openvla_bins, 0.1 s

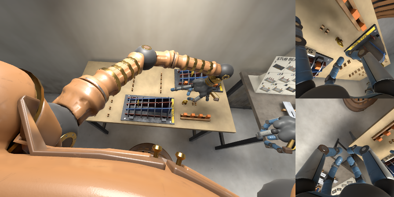R 592 194 598, 0 47 88, 6 -88 47, 28, tips 0 -24 179, 24 0 179, 0 24 179, -24 0 179. L 294 -17 850, -35 43 83, -8 87 -48, 14, tips 0 17 179, 146 0 157, 0 -17 179, -146 0 158. Base. Head 17 62. Camera 867, -1 -47 -88

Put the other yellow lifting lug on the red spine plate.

128 128 128 128 128 128 38 128 128 128 128 128 128 128 128 128 128 128 128 127 130 130 128 129 128 18 128 128 128 128 128 128 128 128 128 128 128 128 128 128 128 128 128
